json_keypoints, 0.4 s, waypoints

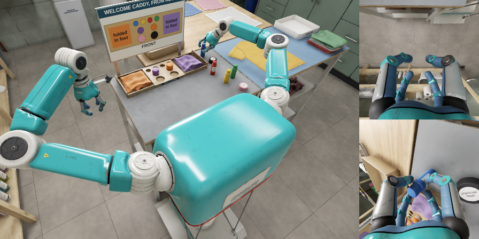R 673 -411 67, 53 19 -82, -76 54 -36, 35, tips 0 -24 123, 25 0 123, 0 25 123, -23 0 124. L 421 317 158, -1 -1 -100, -72 -70 1, 40, tips 0 27 123, 27 0 123, 0 -27 123, -27 0 123. Base. Camera -200 326 747, 52 -35 -78, -53 -85 2
{"right": {"points": [609.3, -434.6, 166.3, 694.0, -426.2, 77.3, 652.1, -396.2, 57.4], "thumb": [0.0, -23.8, 123.1], "index": [25.0, 0.0, 123.0], "middle": [0.0, 24.9, 123.4], "ring": [-23.1, 0.0, 123.7]}, "left": {"points": [421.9, 317.7, 277.8, 399.2, 295.6, 158.2, 442.3, 337.5, 157.4], "thumb": [0.0, 26.7, 122.9], "index": [26.9, 0.0, 122.9], "middle": [0.0, -26.9, 123.3], "ring": [-27.1, 0.0, 123.2]}, "base": [0.0, 0.0, 0.000]}

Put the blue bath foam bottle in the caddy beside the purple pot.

{"right": {"points": [609.1, -434.8, 158.0, 685.4, -420.4, 65.1, 660.5, -402.6, 53.2], "thumb": [0.0, -21.8, 123.5], "index": [23.6, 0.0, 123.4], "middle": [0.0, 15.5, 123.5], "ring": [-19.1, 0.0, 123.1]}, "left": {"points": [421.7, 317.8, 277.9, 399.1, 295.6, 158.3, 442.2, 337.6, 157.5], "thumb": [0.0, 27.2, 123.1], "index": [27.5, 0.0, 123.5], "middle": [0.0, -26.5, 123.2], "ring": [-27.3, 0.0, 123.5]}}
